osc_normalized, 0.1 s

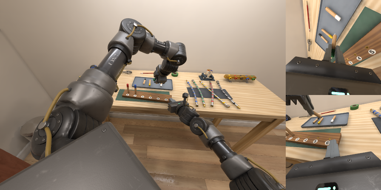R 593 354 33, 45 83 -33, 88 -47 0, 0. L 602 514 107, 15 57 -80, -50 -66 -56, 13. Camera 103 64 535, 49 58 -65, 76 -64 0

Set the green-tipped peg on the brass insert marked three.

[0.000, 0.000, 0.000, 0.000, 0.000, 0.000, 1.00, -0.047, 0.005, 0.005, 0.004, 0.088, -0.061, 0.85]
